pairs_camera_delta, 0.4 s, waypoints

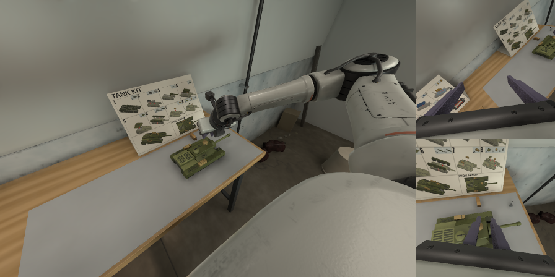R -1 -19 630, -22 24 95, 93 -23 27, 29. L -471 76 156, -23 2 97, 97 14 22, 128. Base. Camera 512, 0 -75 -67

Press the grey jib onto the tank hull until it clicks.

R: position x=+51 y=-68 z=+74 rotation rx=-1.8 ry=+7.5 rz=+5.2 | L: position x=+0 y=+0 z=+0 | base forward=+0 left=+0 turn_left=+0.0
